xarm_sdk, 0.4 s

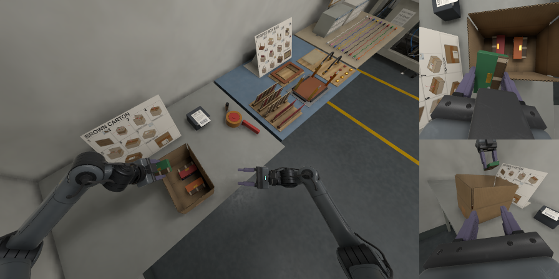R 389 -143 185, 8 98 -16, 94 -2 34, 50. L 405 219 249, 36 -26 -90, -89 -38 -25, 57. Base. Head 0 63. Camera 223 0 894, 45 0 -89, 0 -100 0
right.set_servo_cartesian([389.3, -143.1, 184.7, 115.6, -67.9, 151.5])
right.set_gripper_position(455)
left.set_servo_cartesian([404.9, 219.3, 249.4, -164.5, -21.4, -72.9])
left.set_gripper_position(520)
base.move(0.0, 0.0, 0.0)
head.move(-0.1, 63.1)

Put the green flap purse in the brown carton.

right.set_servo_cartesian([389.4, -143.3, 184.5, 115.8, -67.9, 151.4])
left.set_servo_cartesian([394.6, 151.6, 248.7, -166.3, -18.1, -66.1])
left.set_gripper_position(485)
base.move(0.1, 0.0, 0.0)
